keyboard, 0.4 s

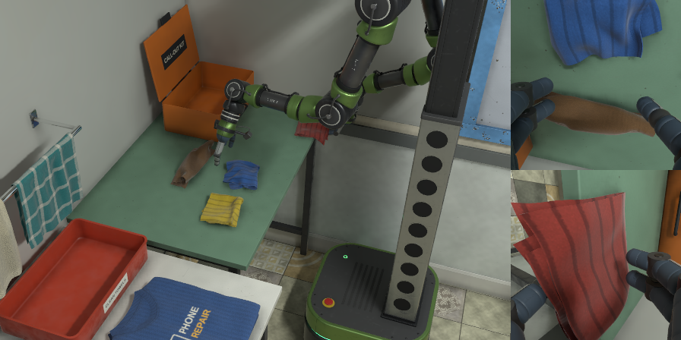R 254 1386 2109, -77 60 19, -59 -80 14, 56, tips 0 -37 145, 12 37 146, -12 37 146. L -101 1297 1809, -15 97 20, -34 14 -93, 79, tips 0 49 145, 12 -48 146, -12 -47 147. Base. Camera 1401, 1 60 80, 100 -1 0

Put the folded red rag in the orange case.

R> d3 r8 s1 x10 thumb 0 -1 0 index 0 -2 1 middle 0 -1 0
